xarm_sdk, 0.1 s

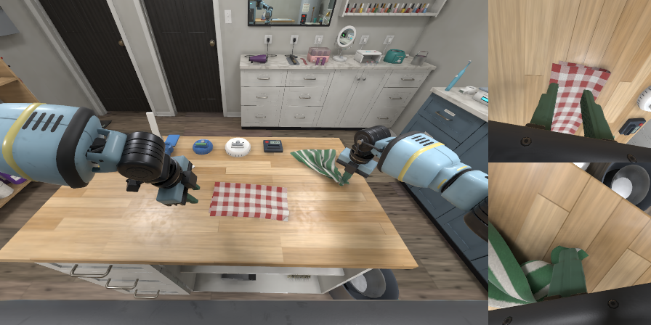R 591 -404 865, 6 -6 -100, -73 -68 -1, 0. L 437 144 981, 26 -21 -94, 96 0 27, 30. Base. Head 0 45. Camera 150 0 1394, 71 0 -71, 0 -100 0
right.set_servo_cartesian([591.2, -404.5, 865.2, -179.6, -4.7, -47.0])
right.set_gripper_position(0)
left.set_servo_cartesian([436.5, 144.4, 980.6, 164.3, 11.4, 86.6])
left.set_gripper_position(231)
base.move(0.0, 0.0, 0.0)
head.move(0.0, 45.0)

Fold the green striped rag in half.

right.set_servo_cartesian([569.8, -403.9, 859.2, -180.4, -1.2, -48.0])
left.set_servo_cartesian([437.0, 144.2, 980.1, 164.3, 11.4, 86.6])
base.move(0.0, -0.1, 0.0)
